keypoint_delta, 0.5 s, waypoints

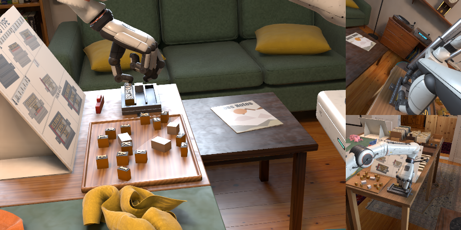R -116 443 1233, 0 100 1, 100 0 9, 13, tips 25 41 155, 26 88 157, 9 64 91, -14 61 81, -32 59 74. Camera 474, -2 40 91, 100 5 0

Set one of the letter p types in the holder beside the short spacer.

R505474425503500501494500500t500502500i500500500m500498511r500498508l501498507
